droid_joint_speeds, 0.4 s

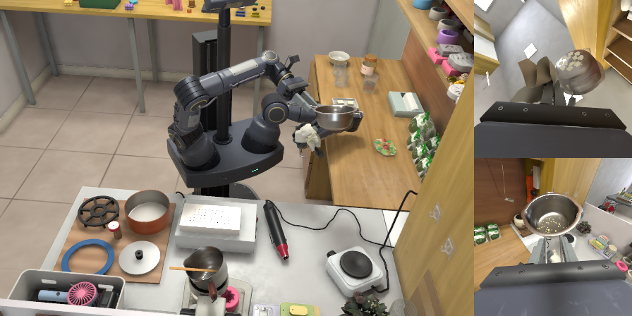R joints -19 35 74 98 78 -85 70, 392 133 389, 90 27 -33, 36 -91 23, 33. L joints 66 80 83 141 125 56 73, 417 137 310, 63 -32 71, -11 86 49, 2. Torso joints 361. Base. Camera 1347 -624 1165, -68 35 -65, 43 90 3

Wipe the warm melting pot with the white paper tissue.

[-0.25, 0.15, -0.22, -0.05, -0.26, -0.17, 0.45, 0.81, 0.05, -0.07, 0.30, 0.07, 0.42, 0.27, -0.05, 0.95, 0.000, 0.000, 0.000, 0.000]
